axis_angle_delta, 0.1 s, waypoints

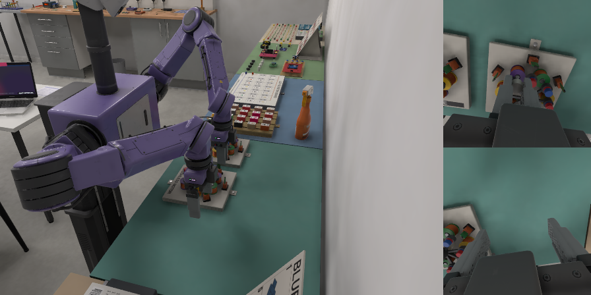R 401 -173 146, 1 0 -100, 0 -100 0, 94. L 393 82 119, 1 0 -100, -1 -100 0, 17. Base. Camera 638 -798 732, -23 82 -53, 96 27 -1

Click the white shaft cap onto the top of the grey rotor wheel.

right position: 0.0 0.0 0.0; rotation: 0.26 -0.96 0.03 0.1
left position: -5.4 -2.5 1.0; rotation: 0.49 0.84 0.24 0.2; gripper: 0.0
base: 0.0 0.0 0.0
